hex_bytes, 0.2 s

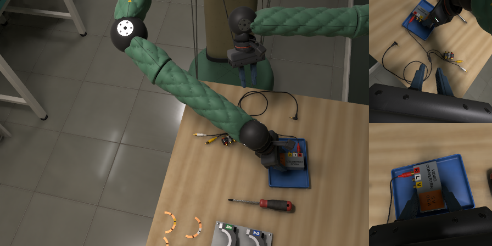R 215 1233 535, 50 86 -3, -6 0 -100, 52. L 114 1084 757, 9 87 -49, -96 -6 -28, 26. Camera 1264, -8 87 49, 100 9 0

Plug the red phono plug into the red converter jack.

7D17F783F80B7FE7F59F4800801800800800800C45
